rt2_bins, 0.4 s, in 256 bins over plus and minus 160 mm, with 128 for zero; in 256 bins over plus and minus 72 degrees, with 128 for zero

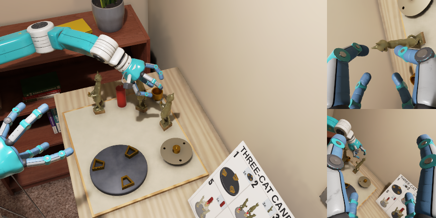R 404 -172 483, 74 67 -7, 63 -73 -25, 126, tips 0 -73 123, 72 0 123, 0 72 123, -72 0 123. L 696 174 236, 72 -19 -67, -63 -60 -50, 56, tips 0 35 123, 35 0 123, 0 -35 123, -35 0 123. Base. Camera 556 -639 1024, 14 66 -74, 98 -18 2

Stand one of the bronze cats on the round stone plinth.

0 128 128 128 128 128 128 0 128 128 128 128 128 128 128 128 128 128 128 128 139 124 116 128 128 128 142 128 128 128 128 128 128 128 128 128 128 128 128 128 128 128
